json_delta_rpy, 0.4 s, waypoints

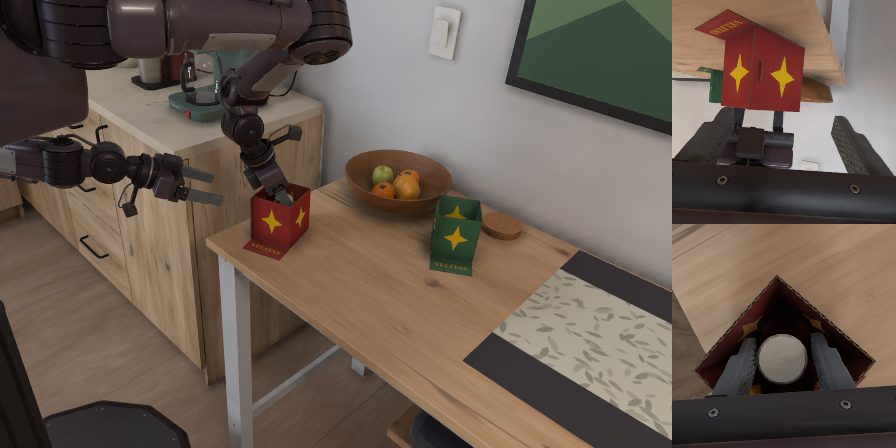R 487 -201 899, 37 -24 -90, -55 -84 0, 48. L 382 -86 937, 76 -52 -40, 56 83 0, 88. Base. Camera -316 -830 1515, 71 44 -55, 56 -82 7

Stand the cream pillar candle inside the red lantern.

{"right": {"position": {"x": -3.0, "y": -0.1, "z": 72.9}, "rotation": {"roll": -0.1, "pitch": 0.0, "yaw": 0.0}}, "left": {"position": {"x": -0.1, "y": -0.1, "z": 0.1}, "rotation": {"roll": 0.1, "pitch": 0.0, "yaw": 0.0}}, "base": {"forward": -0.1, "left": 0.1, "turn_left": 0.0}}
